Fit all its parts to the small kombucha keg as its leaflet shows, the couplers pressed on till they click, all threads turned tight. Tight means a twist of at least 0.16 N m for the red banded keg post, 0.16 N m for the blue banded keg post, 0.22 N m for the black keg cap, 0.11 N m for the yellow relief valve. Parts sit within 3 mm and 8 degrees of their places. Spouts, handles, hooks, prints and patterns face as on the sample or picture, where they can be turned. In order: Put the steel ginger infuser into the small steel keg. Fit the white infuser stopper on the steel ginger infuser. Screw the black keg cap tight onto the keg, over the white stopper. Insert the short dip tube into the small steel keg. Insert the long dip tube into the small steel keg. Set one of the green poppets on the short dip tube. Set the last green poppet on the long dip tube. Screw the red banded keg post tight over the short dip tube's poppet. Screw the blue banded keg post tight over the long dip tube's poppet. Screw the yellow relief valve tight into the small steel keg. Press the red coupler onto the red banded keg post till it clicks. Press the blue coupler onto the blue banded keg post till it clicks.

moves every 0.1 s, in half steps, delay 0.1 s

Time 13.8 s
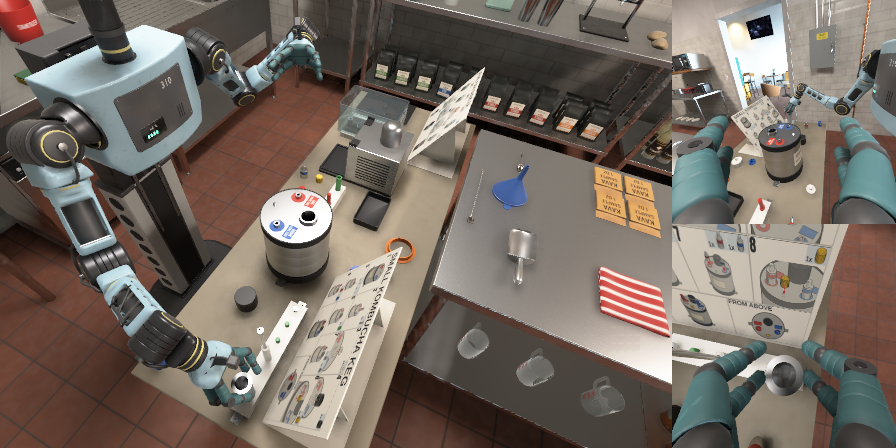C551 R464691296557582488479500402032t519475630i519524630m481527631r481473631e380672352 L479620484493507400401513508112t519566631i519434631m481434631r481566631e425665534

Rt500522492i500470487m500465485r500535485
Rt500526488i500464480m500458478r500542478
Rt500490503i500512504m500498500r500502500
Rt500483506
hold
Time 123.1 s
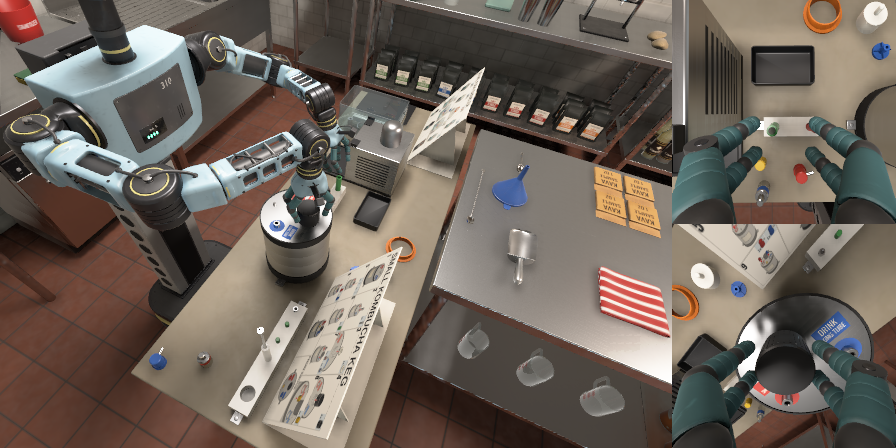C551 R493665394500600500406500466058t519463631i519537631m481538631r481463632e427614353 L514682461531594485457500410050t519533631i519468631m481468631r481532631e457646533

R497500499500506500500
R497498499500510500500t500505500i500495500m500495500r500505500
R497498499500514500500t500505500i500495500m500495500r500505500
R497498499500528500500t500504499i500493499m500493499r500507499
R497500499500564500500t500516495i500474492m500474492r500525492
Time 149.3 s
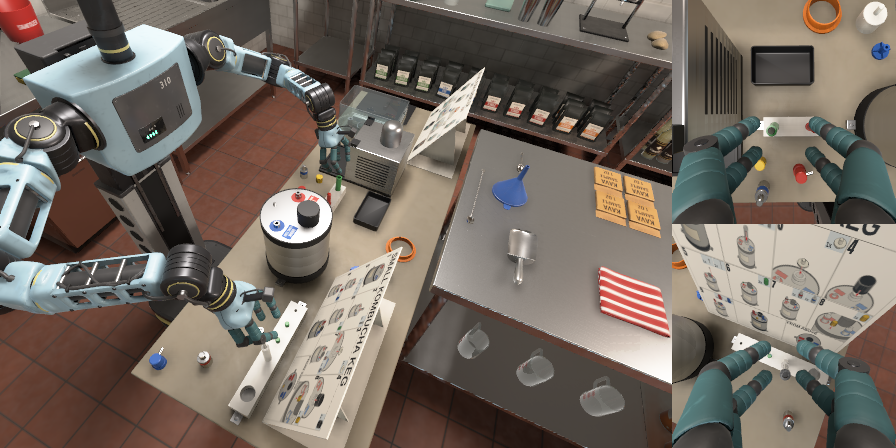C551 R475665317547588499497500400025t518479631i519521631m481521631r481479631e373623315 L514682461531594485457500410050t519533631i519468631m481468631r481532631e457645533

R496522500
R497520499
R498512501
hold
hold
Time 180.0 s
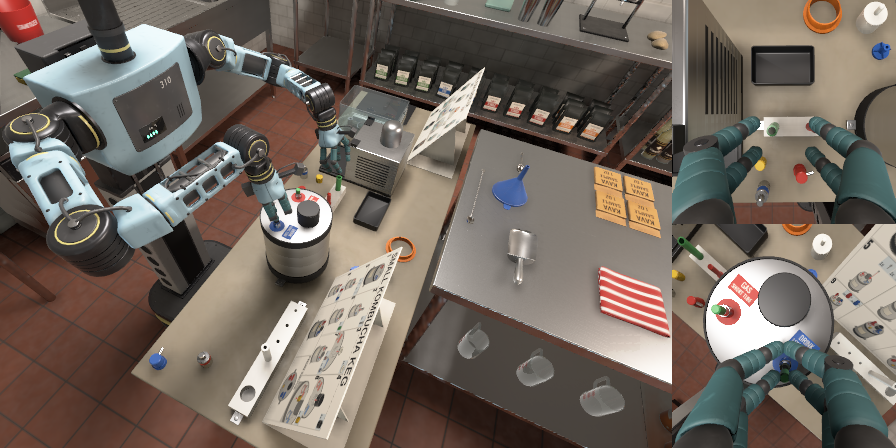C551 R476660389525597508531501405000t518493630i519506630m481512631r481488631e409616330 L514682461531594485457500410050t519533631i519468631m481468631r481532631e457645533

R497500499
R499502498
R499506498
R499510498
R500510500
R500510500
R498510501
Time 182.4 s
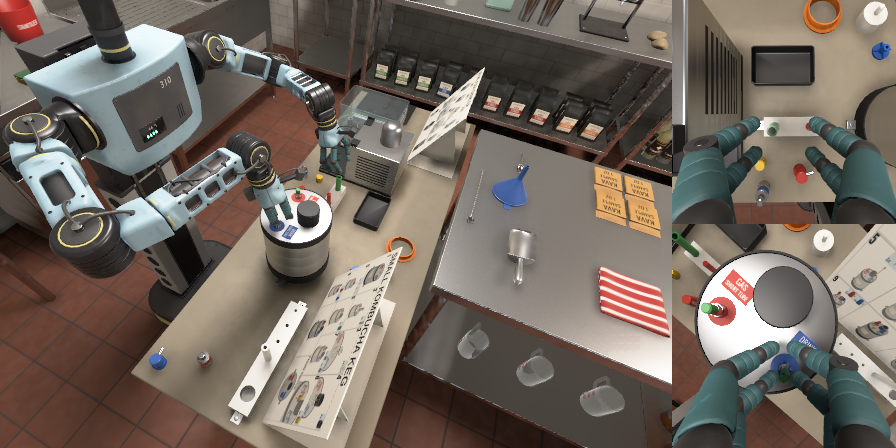C551 R476664389524597508531501405013t518484631i519514631m481517631r481484631e409618330 L514682461531594485457500410050t519533631i519468631m481468631r481532631e457645533

Rt500492500m500508500r500491500
Rm500504500
Ri500502500
hold
R497498499
hold
R497496499
R497488497497498499500
R494466492496486500500
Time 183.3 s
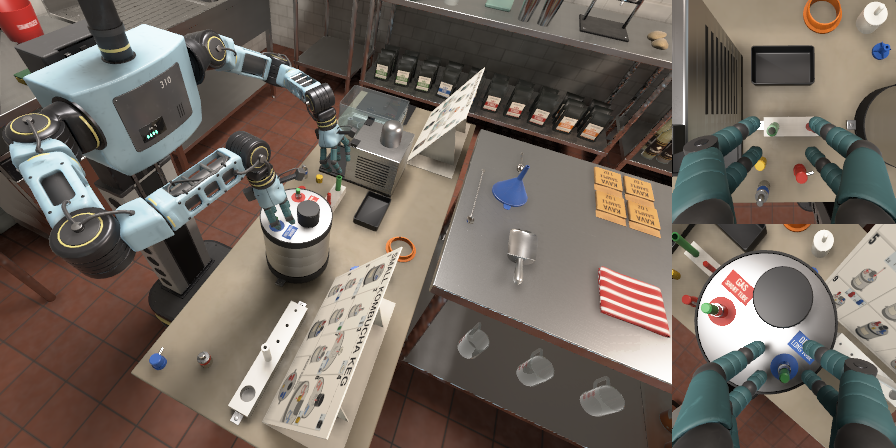C551 R476664389525597508531500405038t518473631i519527631m481528631r481473631e409617330 L514682461531594485457500410050t519533631i519468631m481468631r481532631e457645533

R485454478491466500500
R464468442483432501500
R444496407476402500500
R430528382472382502500
R428548377472374502500e398508446
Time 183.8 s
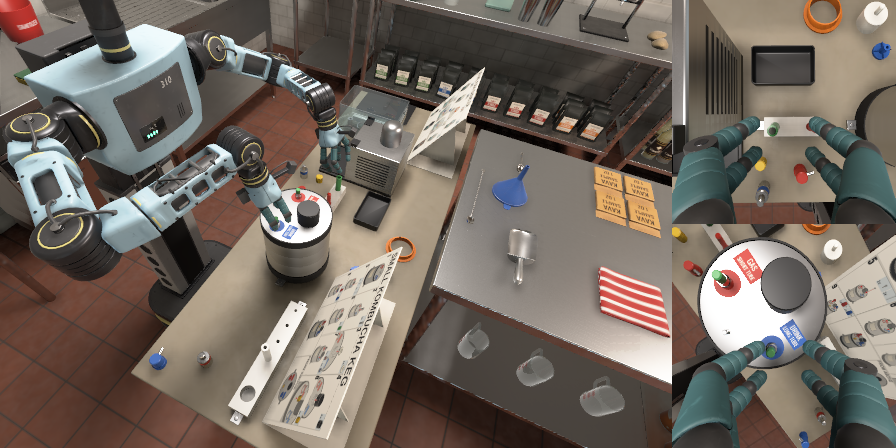C551 R472658381522597507560492420038t518473631i519527631m481528631r481472631e403615325 L514683461531594485456500410050t519533631i519468631m481468631r481532631e457645533

R430560378473370504500e403506457
R432566382473370504500
R433568383476370505500
R433570383478368504500
R433572383481368507500
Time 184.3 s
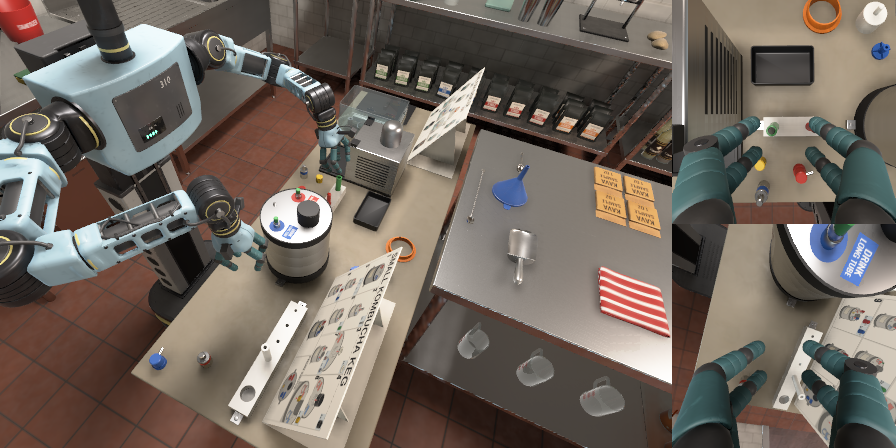C551 R457670355515599505599485505038t518473631i519527631m481528631r481472631e381617316 L514682461531594485456500410050t519533631i519468631m481468631r481532631e457645533

R435574384481368507500
R438576385484368508500
R441582391485368507500
R446590397488368508500
R453596412490378507500e483512501
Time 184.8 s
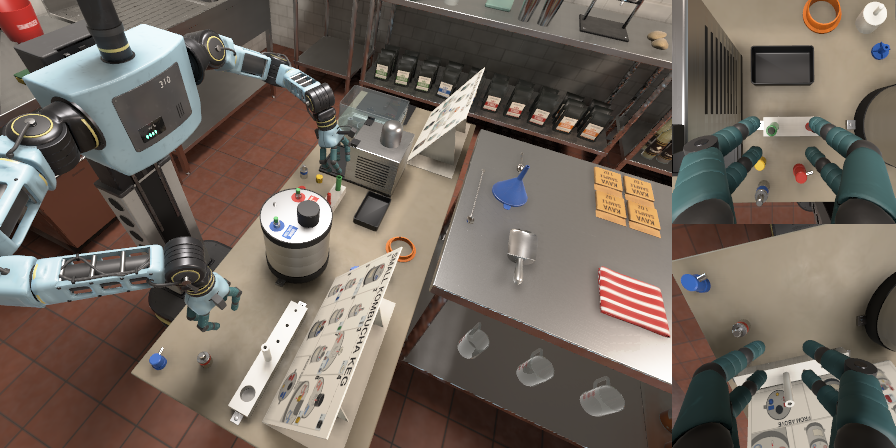C551 R444687330506600503551495586038t518473631i519527631m481528631r481472631e366620314 L514682461531594485456500410050t519533631i519468631m481468631r481532631e457645533

R467592438492406506500e503510501
R481576465495440504500e516512501
R491550486496470502500e516512501
R497526497498488501500e512508501
Re503506501
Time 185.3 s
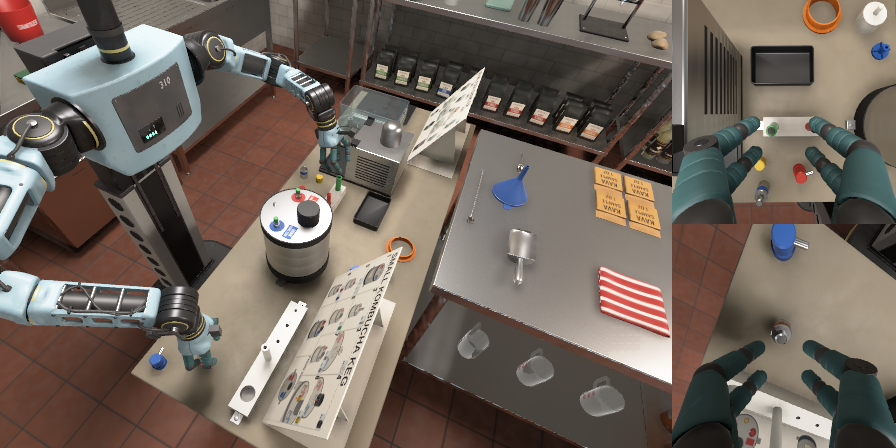C551 R437705317500600501490499599038t518473631i519527631m481528631r481472631e365622314 L514682461531594485457500410050t519533631i519468631m481468631r481532631e457645533

hold
hold
hold
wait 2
R499498503
R500498504
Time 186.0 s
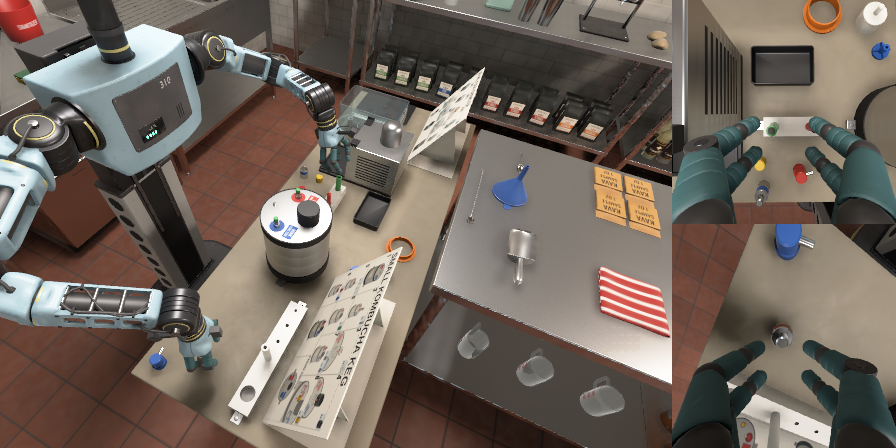C551 R437706317501600500488500599038t518473631i519527631m481528631r481472631e365623314 L514682461531594485457500410050t519533631i519468631m481468631r481532631e457645533

hold
hold
hold
R500514500
R501530497
R501544497500498500500
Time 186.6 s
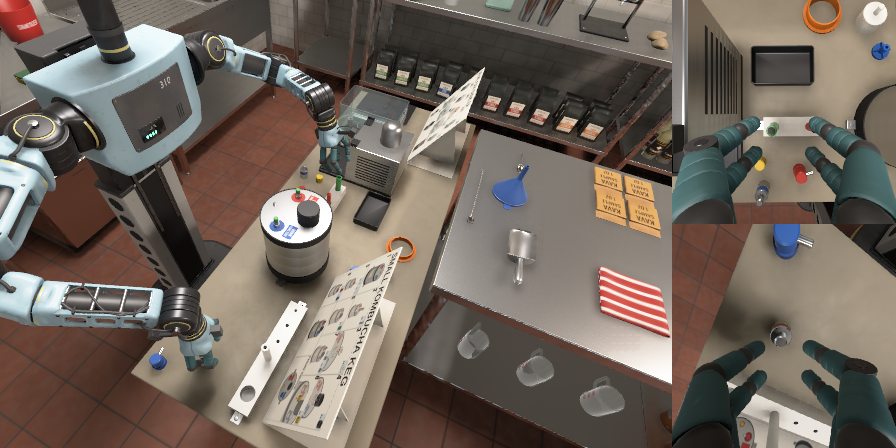C551 R437706317501600500488500599038t518473631i519527631m481528631r481472631e366623314 L514682461531594485457500410050t519533631i519468631m481468631r481532631e457645533

R501544497
R499540498
R498530501
R498518501
hold
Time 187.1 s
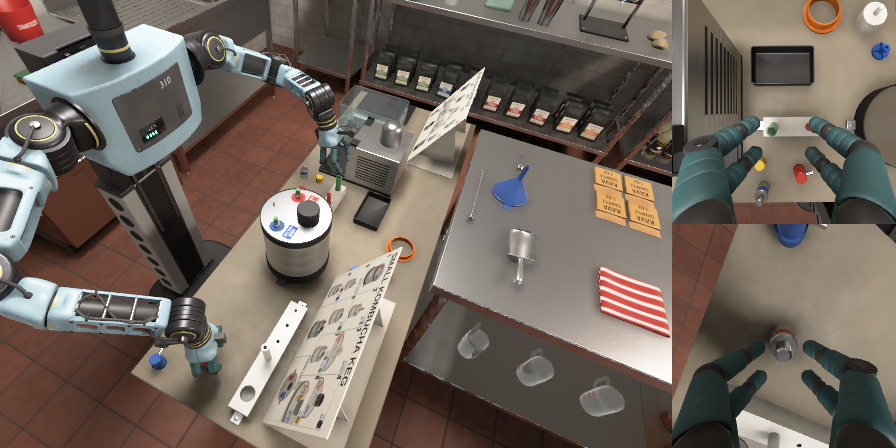C551 R438715316500600500487500599038t518473631i519527631m481528631r481472631e369626315 L514682461531594485457500410050t519533631i519468631m481468631r481532631e457645533

hold
hold
Rt500507500i500494500m500494500r500507500
Rt500513500i500488500m500488500r500513500
Ri500488500m500488500r500513500
Rt500502499i500496499m500496499r500504499
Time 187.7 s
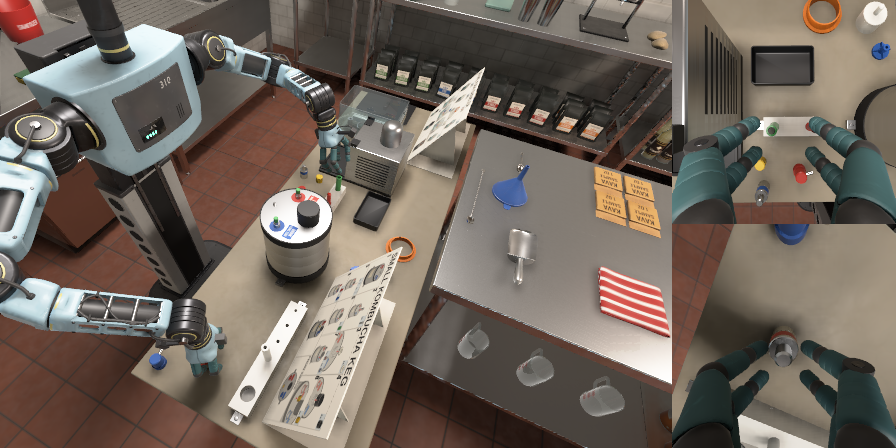C551 R438716316500600500488500599028t518478632i519523631m481523631r481477632e369627315 L514682461531594485457500410050t519533631i519468631m481468631r481532631e457645533

Rt500505497i500489496m500493497r500507497
Rt500510495i500481492m500487494r500513493
Rt500513494i500479491m500484492r500516492
Rt500515495i500478491m500485494r500514494
Rt500515495m500492497
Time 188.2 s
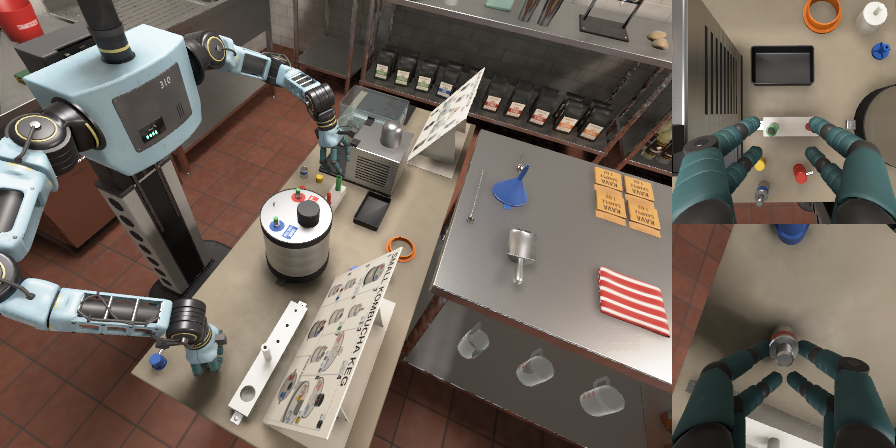C551 R438716316500600500488500599023t518481630i519520631m481508627r481493626e369627315 L514682461531594485457500410050t519533631i519468631m481468631r481532631e457645533

Ri500478491
hold
hold
R502468510500490500500
R506434522500478500500
R514404544500462500500
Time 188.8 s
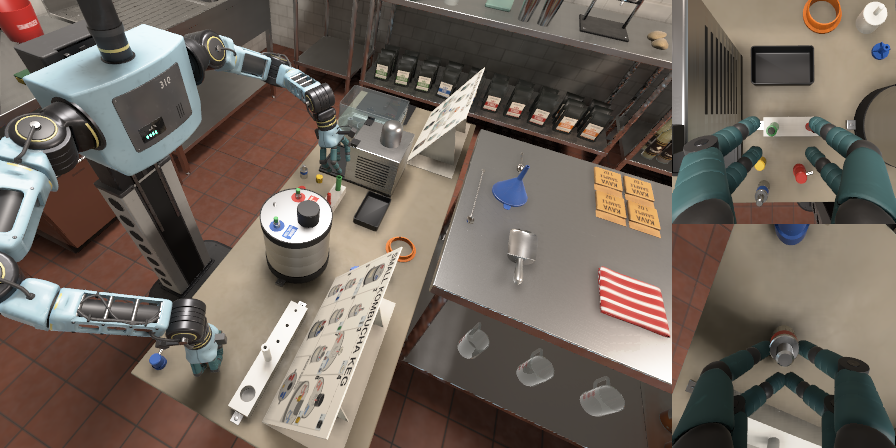C551 R438716317500600500486500599022t518481630i519520631m481507627r481495626e369626315 L514682461531594485457500410050t519533631i519468631m481468631r481532631e457645533

R522392567501450502500
R531392585501442502500e525472497
R537394593501440502500
R538400601500440500500
R540404605500440500500
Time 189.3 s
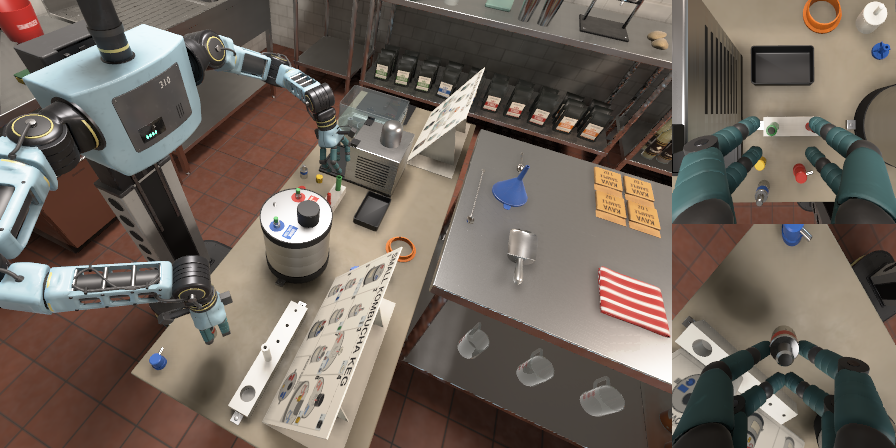C551 R443694330500600500453500588022t518481630i519520631m481507627r481495626e370621314 L514682461531594485457500410050t519533631i519468631m481468631r481532631e457645533

R541408609500440500500
R542412610500440500500
R543416612501440502500
R543420612503440501500e590472529
R546422613502440499500
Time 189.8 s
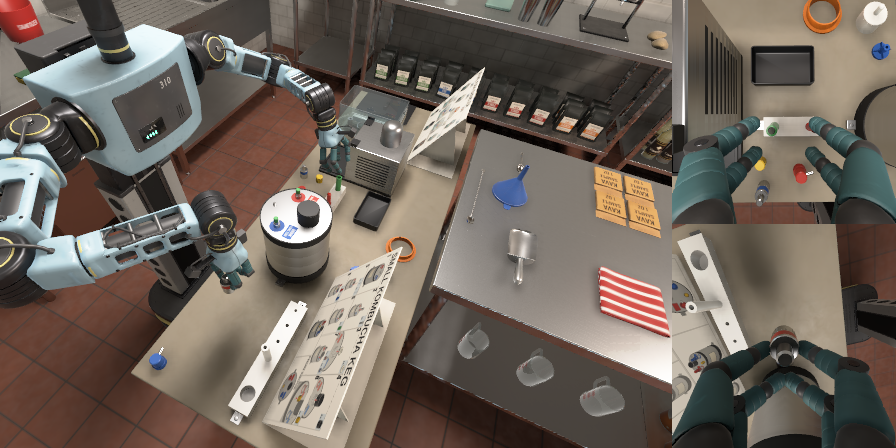C551 R452675353500600499420500560022t518481630i519520631m481507627r481495626e385617317 L514682461531594485457500410050t519533631i519468631m481468631r481532631e457645533

R547426615502440499500
R548430617500440500500
R550432618500440500500
R551438620502440499500e596468579
R552442621502440499500
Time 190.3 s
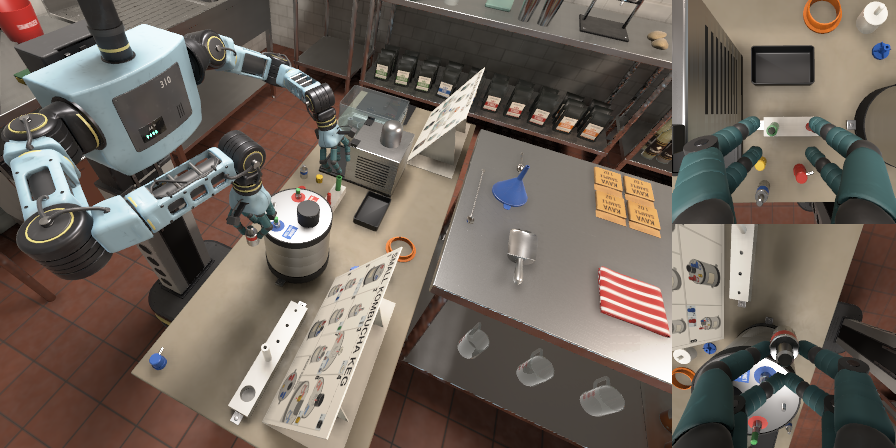C551 R463659378499600499402500519022t518481630i519520631m481507627r481495626e406611327 L514682461531594485457500410050t519533631i519468631m481468631r481532631e457645533

R554450625502440499500
R556458626501442497500
R557474628501442497500
R555494620501444497500
R543520593501452497500e539506588
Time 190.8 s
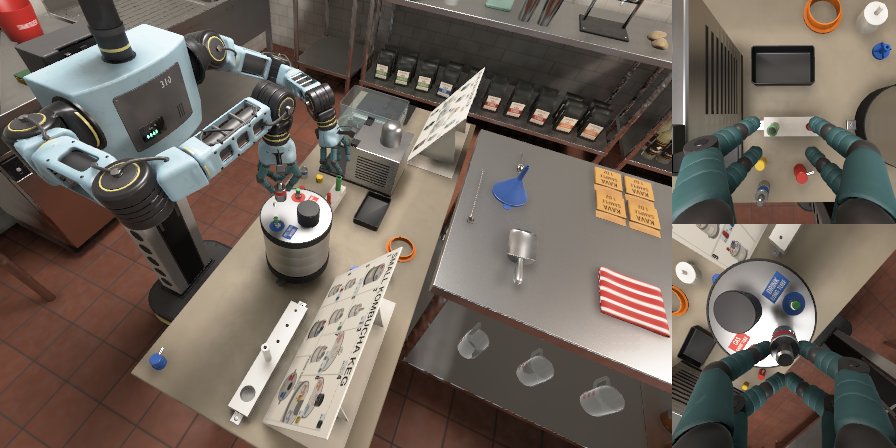C551 R475649405499600500403499474022t518481630i519520631m481507627r481495626e424605349 L514682461531594485457500410050t519533631i519468631m481468631r481532631e457645533

R527540558501464497500e521512554
R512538525501480497500
R503526507501490497500
hold
hold
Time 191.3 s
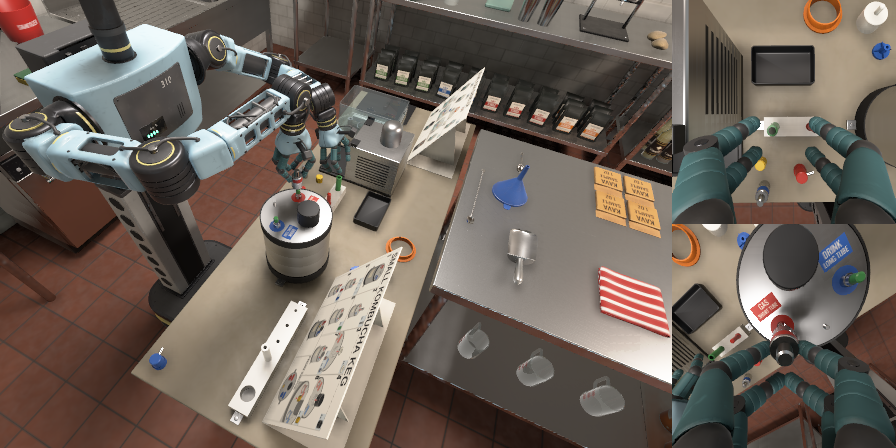C551 R482654418499600499413499451022t518481630i519520631m481507627r481495626e430607362 L514682461531594485457500410050t519533631i519468631m481468631r481532631e457645533

R497500499502500499500
hold
hold
hold
hold
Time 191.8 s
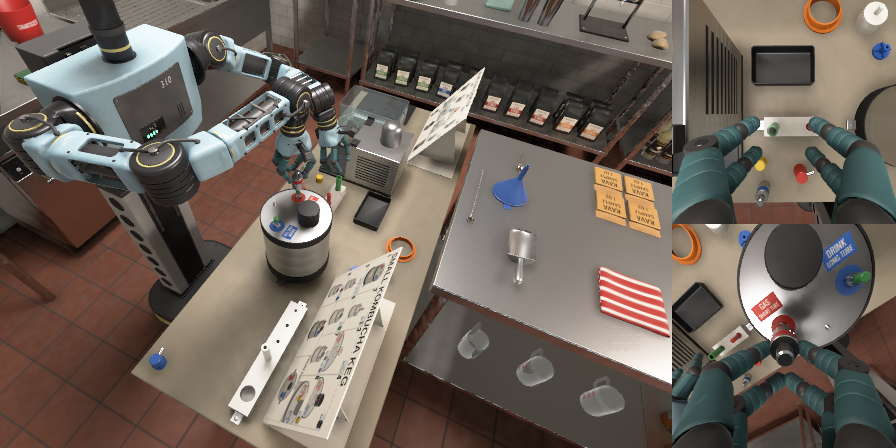C551 R482655418500600500413500450022t518481630i519520631m481507627r481495626e430607361 L514682461531594485457500410050t519533631i519468631m481468631r481532631e457645533

R495498498
R494498496
hold
hold
hold
hold
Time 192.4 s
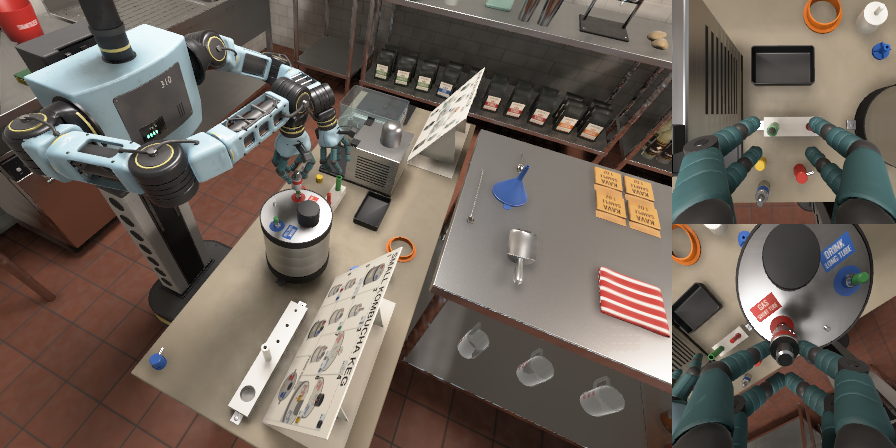C551 R481655418500600500413500450022t518481630i519520631m481507627r481495626e430607361 L514682461531594485457500410050t519533631i519468631m481468631r481532631e457645533

R497500499
R499504498
R499510498
R499512498
R497512499
R497512499499500498500
R497512499t500514496i500477490
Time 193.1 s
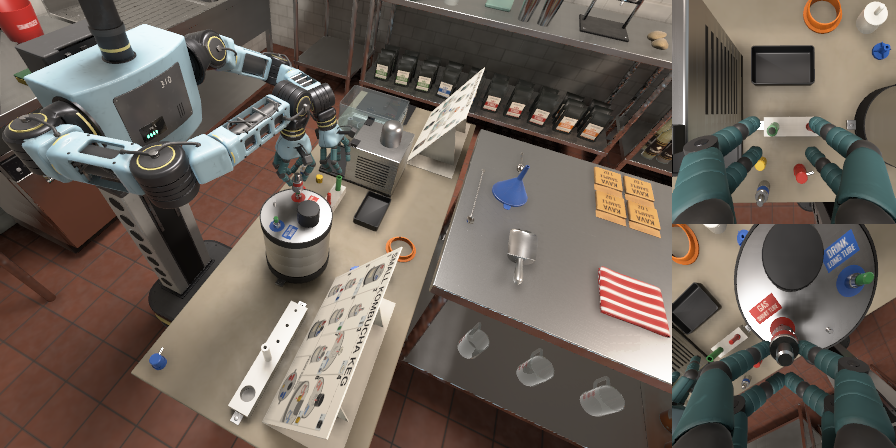C551 R482657418500600500413500450022t518481630i519520631m481507627r481495626e430608361 L514682461531594485457500410050t519533631i519468631m481468631r481532631e457645533

R497512499
R497512499
R497512499
R497514499
R497514499
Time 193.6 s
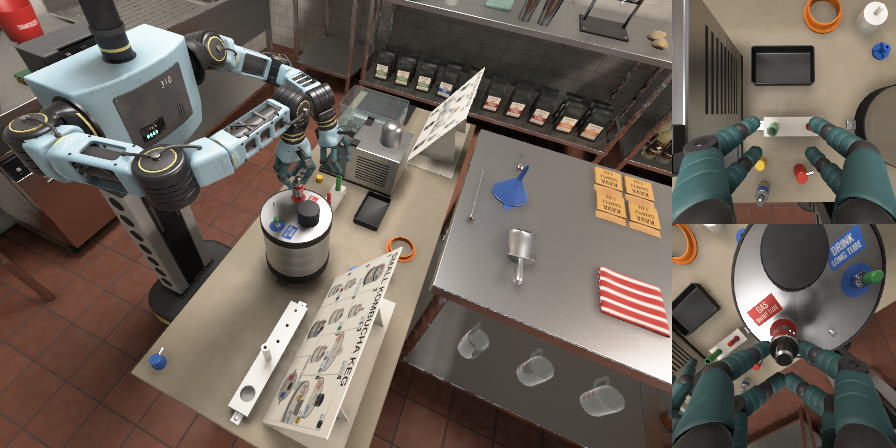C551 R482660418500600500413500450022t518481631i519520631m481507627r481495626e430610361 L514682461531594485457500410050t519533631i519468631m481468631r481532631e457645533

R496512500
R496512500
R497510499
R497510499
R497510499
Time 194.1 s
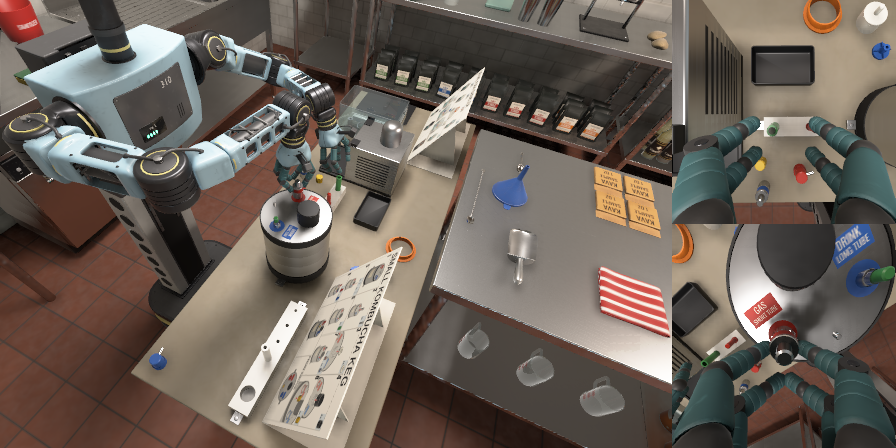C551 R482663418500600500413500450022t518481631i519520631m481507627r481495626e430611361 L514682461531594485457500410050t519533631i519468631m481468631r481532631e457645533

R495510498
R495508498
R496510495
hold
R497498497500500500500
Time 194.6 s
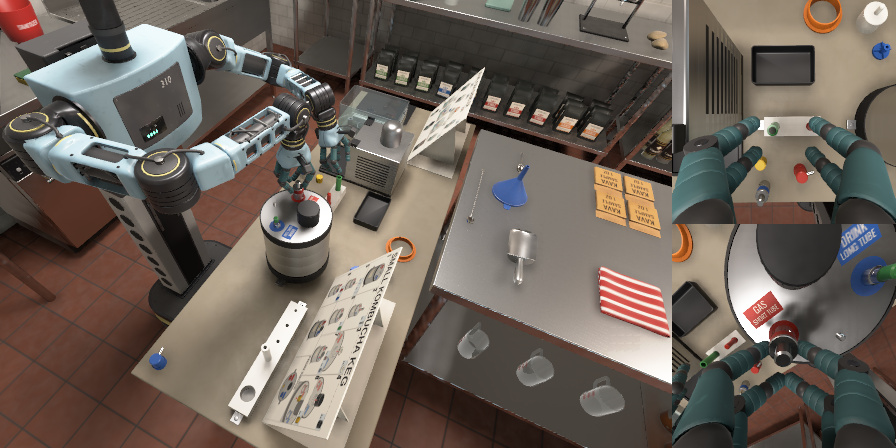C551 R482665418501600500413501450022t518481631i519519630m481507627r481495626e430612361 L514682461531594485457500410050t519533631i519468631m481468631r481532631e457645533

R498498496
hold
hold
hold
hold
R500500496501520502500
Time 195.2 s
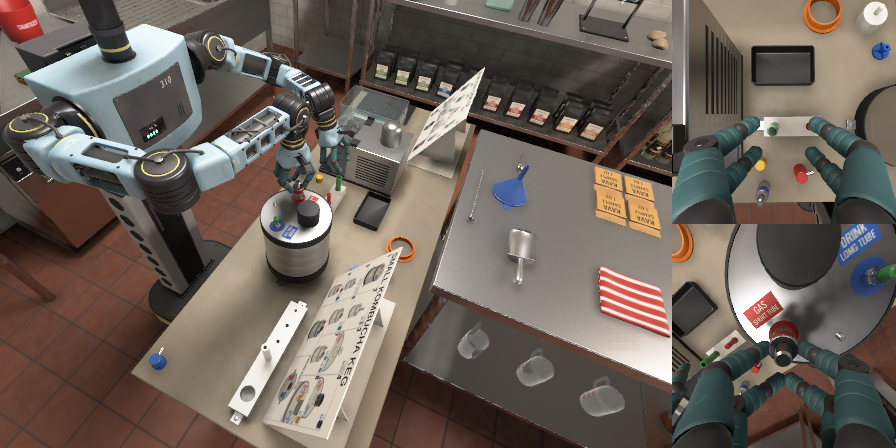C551 R482664418501600500413501450022t518481631i519519630m481507627r481495626e430612361 L514682461531594485457500410050t519533631i519468631m481468631r481532631e457645533

R506500495500544504500
R512500497499582503500
R518500496499612503500i500479492
R519500493500634500500e508500516
R519500489500642500500e502496514
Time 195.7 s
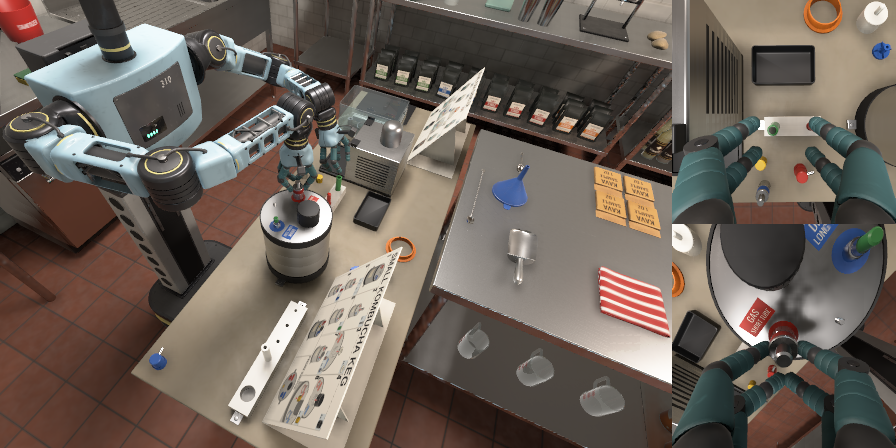C551 R484664419499600500401499486022t518481631i519519631m481507627r481495626e431613363 L514682461531594485457500410050t519533631i519468631m481468631r481532631e457645533

R517500485498642501500e503496512
R516502482498642501500e503500512
R512502479498642501500e500500504
R508500474497642499500i499477491
R503500474497642499500
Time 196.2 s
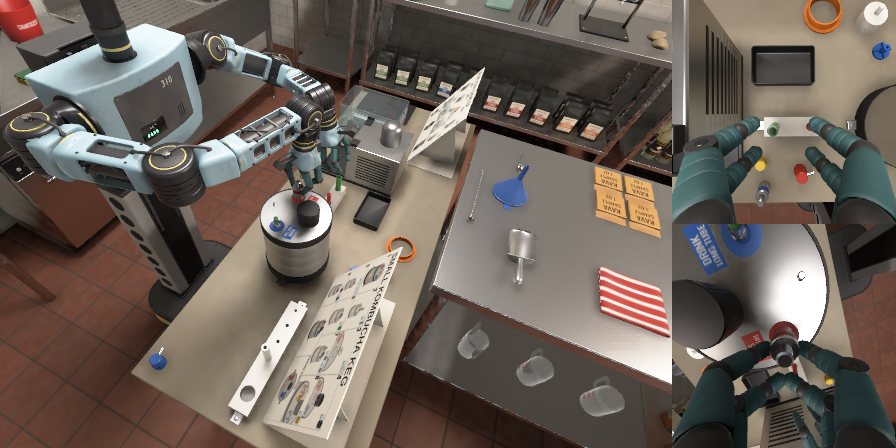C551 R489664417499600500438499578022t518481631i519520631m481507627r481495626e431612365 L514683461531594485457500410050t519533631i519468631m481468631r481532631e457645533

R498500472500642500500
R492502473500642500500e496504482
R488500475500642500500e493502481
R483500477498642501500e495498480
R480500481498642501500e493500479
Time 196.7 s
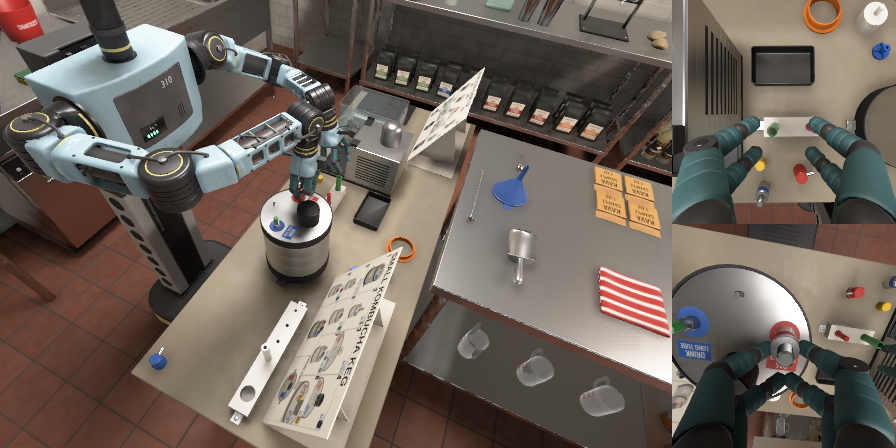C551 R489665412499600500537500593022t518482631i519520631m481507627r481495626e430612362 L514682461531594485456500410050t519533631i519468631m481468631r481532631e457645533

R477500484498642501500e493500479
R475500489498642501500e493502481
R475500494498642501500e494502483
R475500498498640501500i499476490e493502485
R475500503500640500500e494504487
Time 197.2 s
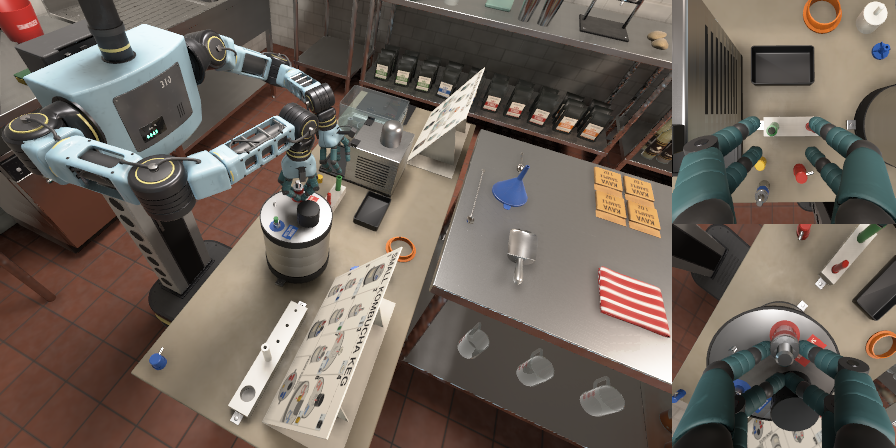C551 R485665409499600500599501514022t518482631i519520631m481507627r481495626e429612357 L514682461531594485456500410050t519533631i519468631m481468631r481532631e457645533

R477502508500640500500i499477490e496504491
R479500512498642501500e499502498
R483500515498642501500i499477491e502500504
R488500517498642501500i499478491e504500509
R491500519498642501500i499478491e502502510
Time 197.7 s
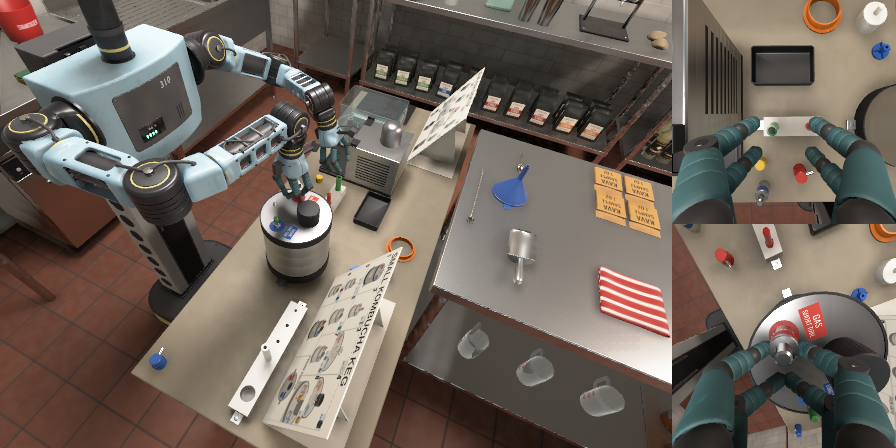C551 R481665410499600500562500422022t518481631i519519631m481507627r481495626e428613355 L514682461531594485457500410050t519533631i519468631m481468631r481532631e457645533

R496500520500642500500i499478491e507502515
R499502518500634500500t501515494i499478491e508500516
R503502512500594500500i499478491
R502500504500550500500i499478491
Ri499478491
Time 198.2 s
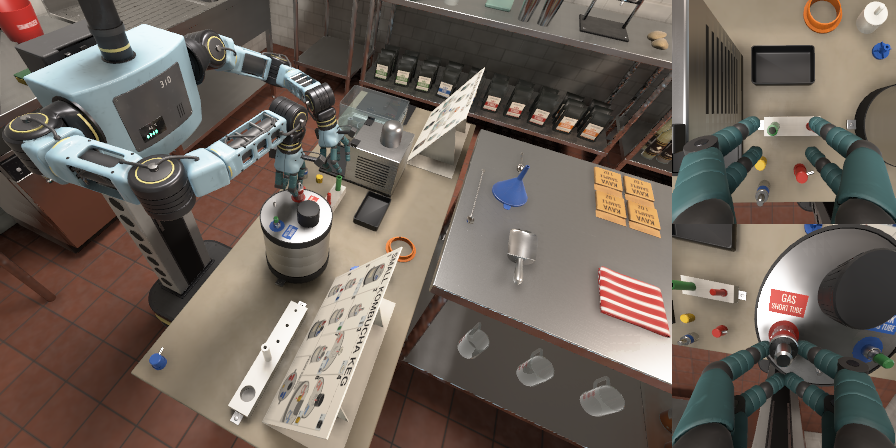C551 R480665415499600500470500404022t518481631i519519631m481507627r481495626e429613357 L514682461531594485457500410050t519533631i519468631m481468631r481532631e457645533

Ri499478491
Ri499478491
Rt500511497i499483494m500495498r500505498
R502500495500498500500t500504499i500494498m500498499r500502499
R504502494500494500500t500499500i500501500m500501500r500499500
R507502492500486500500t500497500i500503500m500503500r500497500
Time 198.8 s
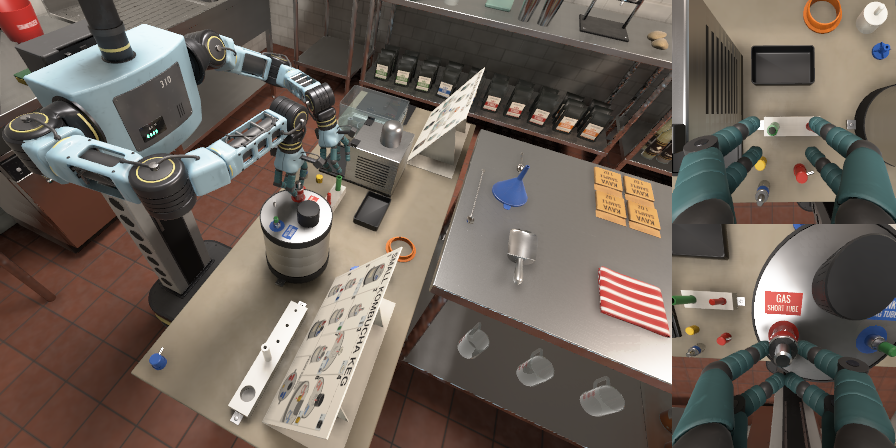C551 R480665415499600501464500407024t518480631i519520631m481507627r481494627e429613358 L514682461531594485457500410050t519533631i519468631m481468631r481532631e457645533

R513502490500474500500t500496500i500505500m500505500r500495500
R515500489500436500500t500494499i500508500m500513502r500486502
R513498490499396498500i500504500m500514503r500485503
R512496492501368497500t500498499m500512503r500487503
R510498498502358499500t500501500m500508502r500491502e504496509
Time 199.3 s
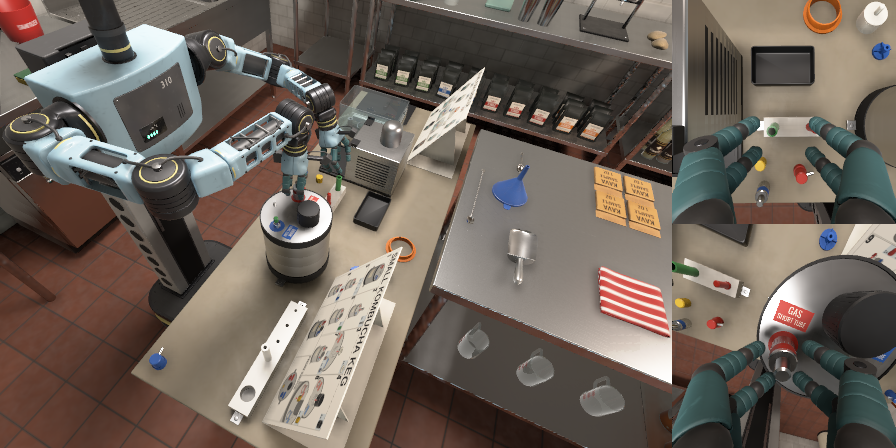C551 R483665413499600500506500400037t518473631i519526631m481519629r481481629e429613358 L514682461531594485457500410050t519533631i519468631m481468631r481532631e457645533

R506498499502356499500r500495502e504494509
R502500499502354499500m500503501
R499498498502354499500r500498501
R497500499502354499500
R497498499502354499500e501498502
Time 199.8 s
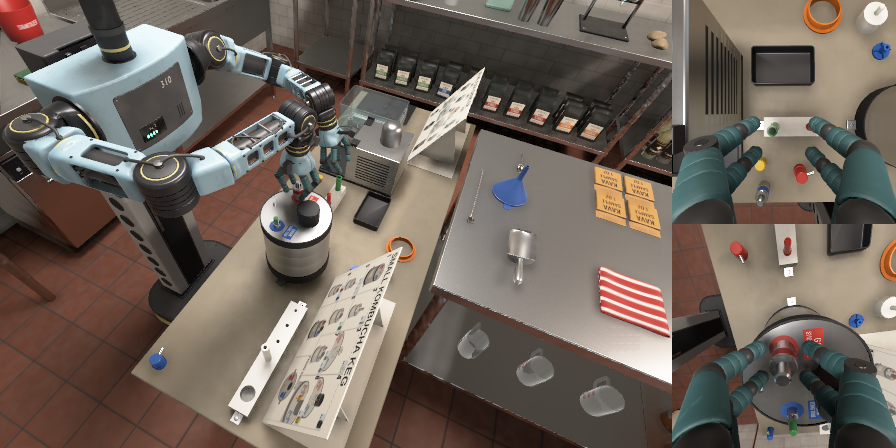C551 R485665413499600500591501457036t518474631i519526631m481525631r481474631e430613360 L514682461531594485457500410050t519533631i519468631m481468631r481532631e457645533

R497500499502354499500
R497498499502354499500
R497498499502354499500
R497498499502354499500e501498502
R497500499502354499500
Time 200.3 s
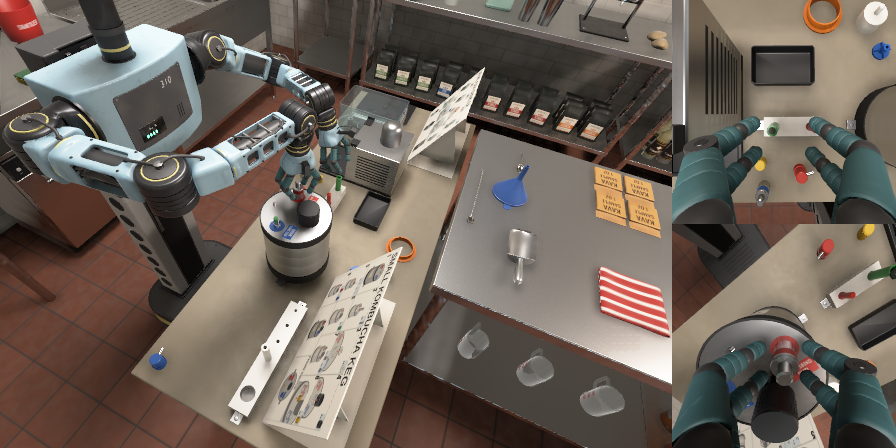C551 R485665413499600501580500560036t518474631i519526631m481526631r481474631e430613360 L514682461531594485457500410050t519533631i519468631m481468631r481532631e457645533

R497500499499354498500
R497498499501356497500
R496498500502356499500e500498500
R497498497500354500500
R497500497500354500500
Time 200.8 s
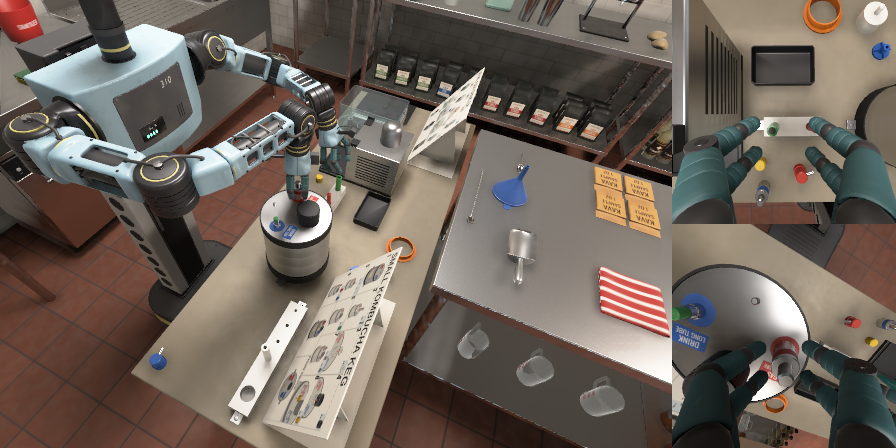C551 R485665413499600501485499599036t518474631i519526631m481526631r481474631e430613359 L514682461531594485457500410050t519533631i519468631m481468631r481532631e457645533

R497498499502354499500
R496500500502354499500e503498501
R496498502502354499500
R494500507501354497500
R492498517502354499500
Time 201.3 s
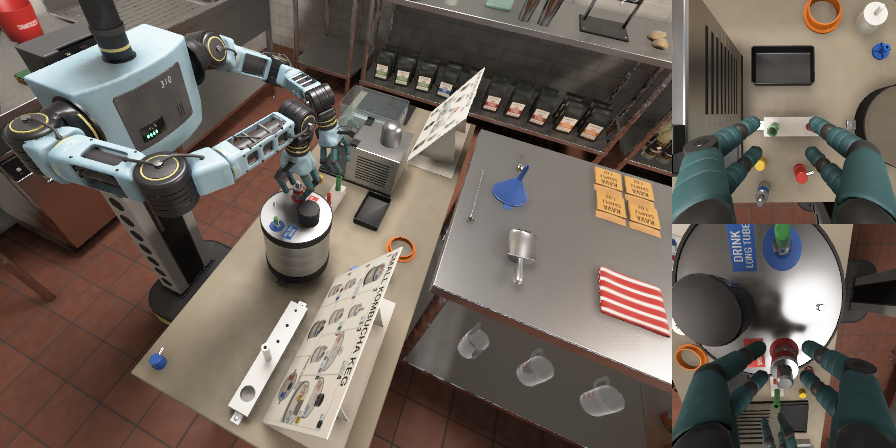C551 R485665413499600500406499533036t518474631i519526631m481526631r481474631e430613359 L514682461531594485457500410050t519533631i519468631m481468631r481532631e457645533

R485498520502354499500e504498509
R478498519500362500500e503494505
R481498511499404498500
R486500504502450499500
hold
